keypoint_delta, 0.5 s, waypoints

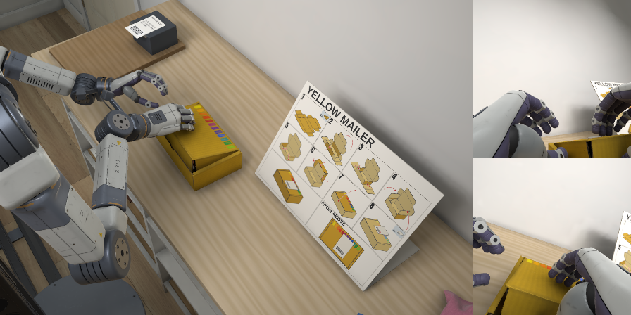R -170 945 906, 18 88 45, 85 -37 39, 56, tips 15 12 125, 21 83 125, 4 82 125, -12 83 121, -28 85 109. L -220 931 995, 83 40 -38, -54 72 -43, 28, tips 15 -25 125, 21 -68 125, 4 -69 125, -12 -69 122, -28 -71 109. Base. Camera 1907, 0 77 64, 100 0 0

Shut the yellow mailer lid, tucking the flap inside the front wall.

R506510512467502461460539458t500508500i500501500m500499501r499492500 L466400543464561550476575554t500500500i500500500m500499500r500500500l500500499 B500500500
